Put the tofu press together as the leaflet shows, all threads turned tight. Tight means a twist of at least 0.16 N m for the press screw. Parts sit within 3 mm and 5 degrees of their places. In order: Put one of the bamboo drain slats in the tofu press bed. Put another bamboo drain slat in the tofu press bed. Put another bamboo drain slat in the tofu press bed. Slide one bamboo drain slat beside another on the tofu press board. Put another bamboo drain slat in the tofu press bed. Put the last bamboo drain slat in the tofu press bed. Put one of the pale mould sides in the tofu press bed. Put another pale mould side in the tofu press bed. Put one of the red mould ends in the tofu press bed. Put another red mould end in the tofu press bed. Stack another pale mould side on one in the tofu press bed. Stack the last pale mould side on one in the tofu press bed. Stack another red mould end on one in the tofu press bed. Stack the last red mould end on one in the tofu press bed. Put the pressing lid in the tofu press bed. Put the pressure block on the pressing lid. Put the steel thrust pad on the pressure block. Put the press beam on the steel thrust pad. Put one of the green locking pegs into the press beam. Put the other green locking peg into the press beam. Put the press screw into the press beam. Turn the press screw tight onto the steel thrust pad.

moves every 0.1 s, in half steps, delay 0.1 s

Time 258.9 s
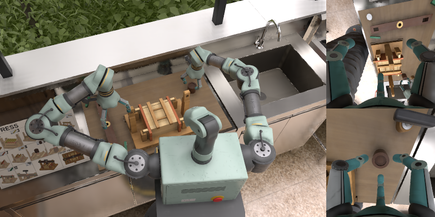C555 R544814513496599513600504500064t500460646i535520646m466520646e594740454 L445761425501600501434500575127t500572646i562464647m438464647e394725382

R504498500502500501500
hold
hold
hold
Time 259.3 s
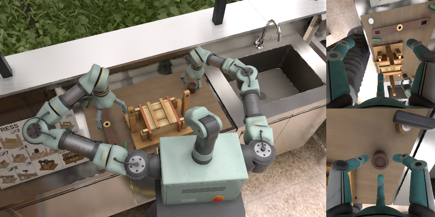C555 R544814513496599513600504500064t500460646i535520646m466520646e594740454 L444760425500600500435500576127t500572646i562464647m438464647e394724381

hold
R502496496
hold
L505496498
hold
L505496498
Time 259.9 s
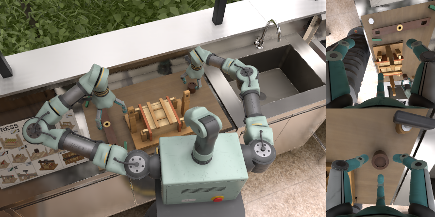C555 R544814513496599513600504500064t500460646i535520646m466520646e594740454 L444760424500600500435500576127t500572646i562464647m438464647e394724381

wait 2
R503514495500498500500
R503530495499494502500t500504500i497498500m503498500
R503546495t500512500i490494500m510494500
R503550495i490494500
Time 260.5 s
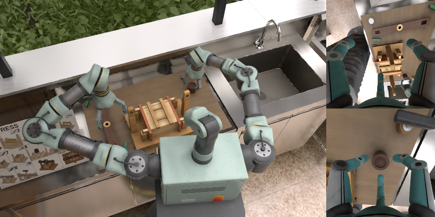C555 R544817513495599513600505502061t500462646i534519646m467519646e594743454 L444760424500600500435500576127t500572646i562464647m438464647e394724381

R502538496t500504500i496498500m503498500
Rt500502499i496498499m504497499
Rt500506497i490495496m509495496
Rt500510497i486493495m514492495
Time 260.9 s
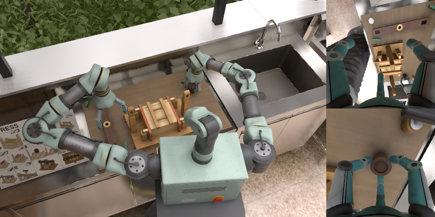C555 R544823513495599512600505503047t500469646i528516646m473516646e593746454 L444760424500600500435500576127t500572646i562464647m438464647e394724381

Ri487493495m513493495
hold
Rt500509497m512493496
hold
R502494496
R502478496
R502458496
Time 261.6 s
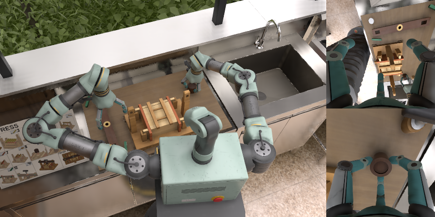C555 R544823513495599512600505503045t500470646i527515646m474515646e593746454 L444760424500600500435500576127t500572646i562464647m438464647e394724381

R500428496
R492406489502498501500
R469396473502490501500
R442398455500482500500
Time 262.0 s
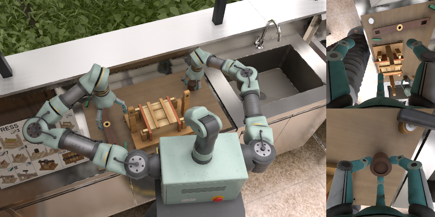C555 R543813512494599513600505503045t500470646i527515646m473515646e595738454 L444760425500600500435500576127t500572646i562464647m438464647e394724381

R417410439500474500500
R400420428500470500500
R393426423500468500500
R394430417500468500500
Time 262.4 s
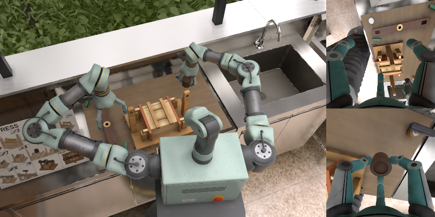C555 R531799504493599513599505516045t500470646i527515646m473515646e590729454 L444760424500600500435500576127t500572646i562464647m438464647e394724381

R401436409500466500500
R406444398500466500500
R415452385499464502500
R424462376497464501500
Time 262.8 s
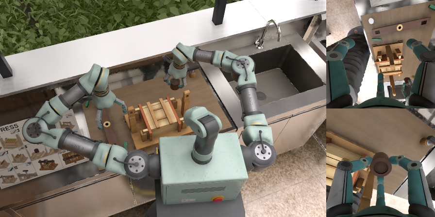C555 R515790490491599511594505533045t500470646i527515646m473515646e583722453 L444760424500600500435500576127t500572646i562464647m438464647e394724381

R435470368499462502500
R445480362500464500500i489492496
R450486360500464500500
R457494365500466500500
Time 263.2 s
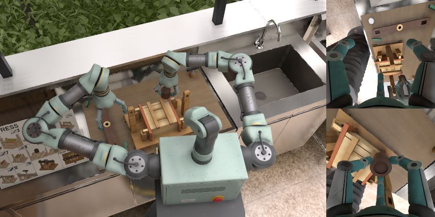C555 R505786473489599509587505549045t500470646i527515646m473515646e581718452 L444760424500600500435500576127t500572646i562464647m438464647e394724381

R468510396497474501500
R479526431497482501500
R491528464
hold
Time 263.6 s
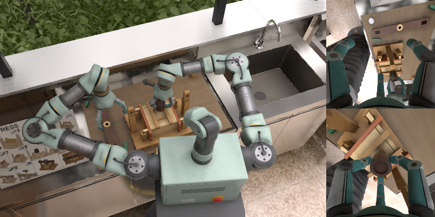C555 R499788455488599507578505562045t500470646i527515646m474515646e576718451 L444760424500600500435500576127t500572646i562464647m438464647e394724381

hold
hold
hold
hold
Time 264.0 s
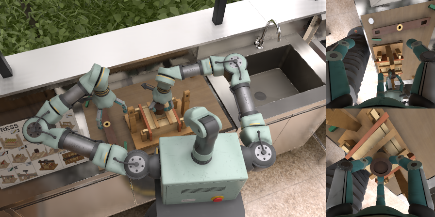C555 R499790454487599506577506563045t500470646i527515646m474515646e576719451 L444760425500600500435500576127t500572646i562464647m438464647e394724381

hold
hold
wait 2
R503498499i488494496m511492496
hold
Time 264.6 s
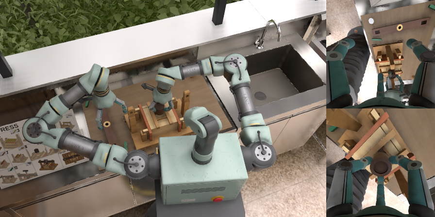C555 R499790454487599506577506563045t500470646i527515646m474515646e576719451 L444760424500600500435500576127t500572646i562464647m438464647e394724381

hold
R503504499
R504510497
R504516497
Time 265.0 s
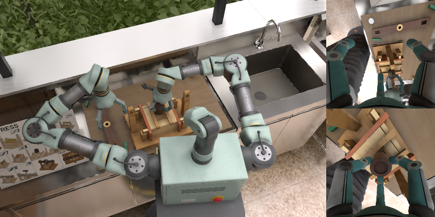C555 R499790454487599506577506563045t500470646i526515646m473515646e576720451 L444760424500600500435500576127t500572646i562464647m438464647e394724381

R504518497
R502522496
R502524496
R502520496
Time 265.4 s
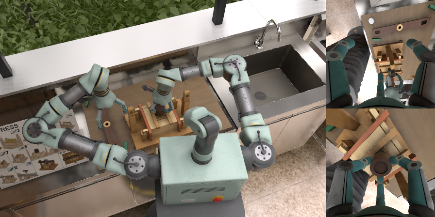C555 R499794454487599506578506563045t500470646i526515646m473515646e576722452 L444760424500600500435500576127t500572646i562464647m438464647e394724381

hold
hold
hold
Ri490492496m512493495
hold
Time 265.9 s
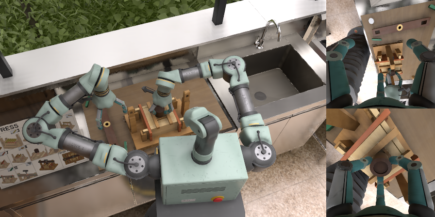C555 R499795454487599506577506563045t500470646i526515646m473515646e575723452 L444760424500600500435500576127t500572646i562464647m438464647e394724381

hold
Rt500505498i494497498m506497498 L500498496500494500500t500492500i493504500m507504500
Rt500501500i499501500m500500501 L497504492500486500500t500489500i489506500m510506500
Rt500499500i501501500m498501500 L492528485500472500500t500489500m510506500
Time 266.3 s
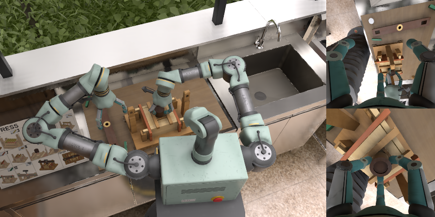C555 R499796454487599506577506563046t500469646i527514646m474515646e575723452 L444760424500600500434500575120t500568647i559466647m441466647e394724381

Rt500498500i502502500m497501500 L487556478500462500500t500493500i490506500m510506500
Rt500497500i503502500m497502500 L484580474500454500500t500495500i489506500m510506500
R501496498t500495500i504503500m496503500 L481592472500450500500t500496500i489506500m510506500
R501486498 L481596472500450500500t500494500i490506500m510506500
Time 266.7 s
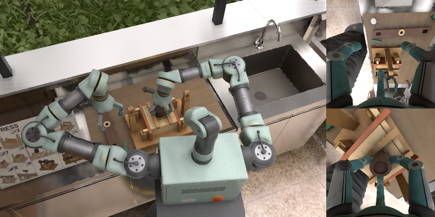C555 R499796454487599506577506563052t500466646i530516646m470516646e575723452 L442768422500600500421500561094t500558647i546473647m454473647e392730376

R501474498m497502500 L481596472500450500500t500492500i490506500m510506500
R503462499 L482596473500450500500t500491500i490506500m510506500
R508454497500502500500t500499500 L482596473500448500500t500491500i490506500m511506500
R531448487498510499500 L482596473500448500500t500488500i491505500m509505500
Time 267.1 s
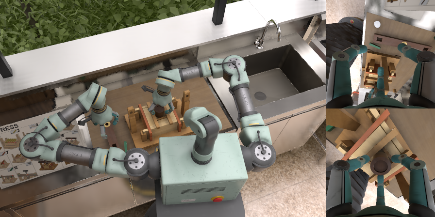C555 R499792454487599506578506563059t500463646i532518646m467519646e576720451 L438784418500600500408500538070t500549647i535480647m465480647e390737367

R563446474496518498500 L481596472502448501500t500488500i496503500m505502500
R598448463497530496500 L481596472502448501500t500488500i496502500m503502500
R623454453496536498500 L482596470499448502500t500498500i496503499m505503499
R636458449496542498500 L483596471500450500500t500490497i483509494m516510494
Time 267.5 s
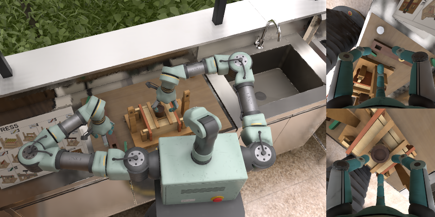C555 R508785451489599506583506555060t500462646i532518646m467519646e586714451 L435799414500600500401500511050t500535647i528484647m472484647e389740360

R642462447495544497500 L482596473500450500500t500498499i498501499m502501499
R644464448495544497500 L480596474500450500500t500489497i490505496m510505496
R645464451494546495500 L480592474500450500500t500500502i508495503m492495503
R644462455496546495500 L483580476500458500500
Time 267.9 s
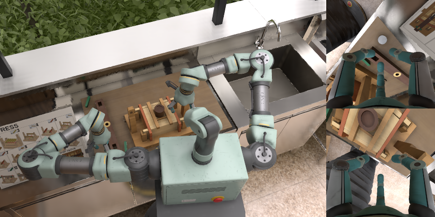C555 R529779443491599506594506534060t500462646i532518646m467519646e606710448 L432814410500600500401500484032t500528644i519489643m481489644e389742356

R646462460494546495500 L488562480502466501500
R650462467495544497500 L493538487i504498501
R651464472495544497500 L497518492
R652464479495544497500 L502504496500496500500
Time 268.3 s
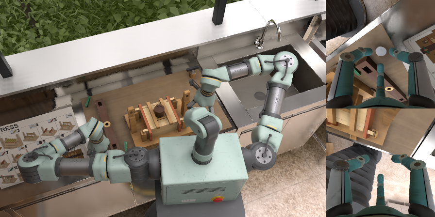C555 R551774437494600505599505511060t500462646i532518646m467519646e628708439 L430824407500600500405500467045t500531647i526485646m474485647e389742355

R651464485493546496500
R650462492493546496500
R650462496496546495500
R652464502496544495500
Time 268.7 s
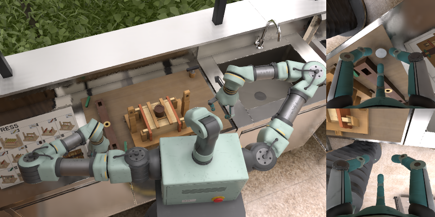C555 R575768435497600503599504486060t500462646i532518646m467519646e649709424 L430825407500600500406500466046t500531647i527484646m474485647e389743355

R652464506496544495500
R651464508495544497500
R647464508495542497500
R627470507497538496500
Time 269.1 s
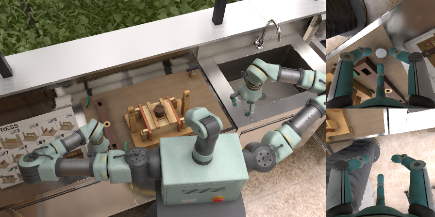C555 R598763436499600502593502463060t500462646i532518646m467519646e664713407 L430824407501600500406500466046t500531647i527484646m474485647e389743355

R601476505497530496500
R563484503
L498498499
R512494499
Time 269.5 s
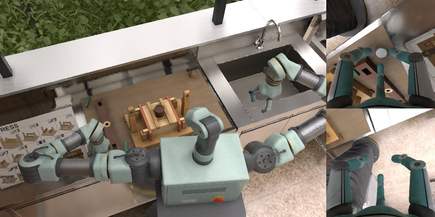C555 R613760437500600500586500449060t500462646i532518646m467519646e670716398 L430824407500600500406500466046t500531647i527484646m474485647e389743355

hold
hold
hold
hold
hold
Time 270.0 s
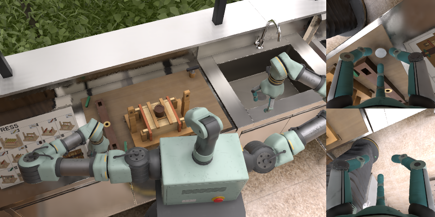C555 R614759437500600500586500449060t500462646i532518646m467519646e670716398 L430824407500600500406500466046t500531647i527484646m474485647e389743355

hold
R498498499
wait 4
L499508497501498503500
L497518496t500495500i497502500m503502500
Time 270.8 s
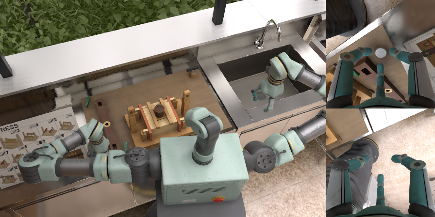C555 R613759438500600500586500449060t500462646i532518646m467519646e670716399 L430824407500600500406500466046t500531647i527484646m474485647e389743355

L497526496t500487500i490506500m510506500
L499526497i490506500m510506500
L501518498t500494500i491505500m506504500
L501510498t500497500m505503500
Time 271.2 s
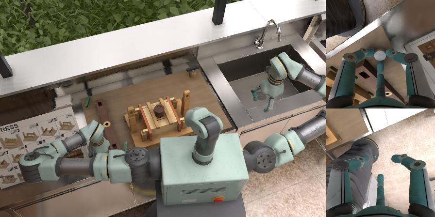C555 R613759438500600500586500449060t500462646i532518646m467519646e670716399 L429828407499600500406499466027t500520647i519489647m481489647e389743356

Lt500496498i497502498m504502498
Lt500492497i493504496m509504496
hold
hold
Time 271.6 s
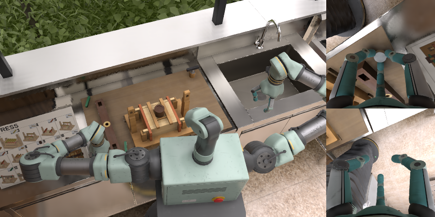C555 R613759438500600500586500449060t500462646i532518646m467519646e670716399 L429829407499600500406499466026t500519647i519489647m481489647e389744356

hold
L501480498
L501460498
L502426501
L507402504500504500500m507506497
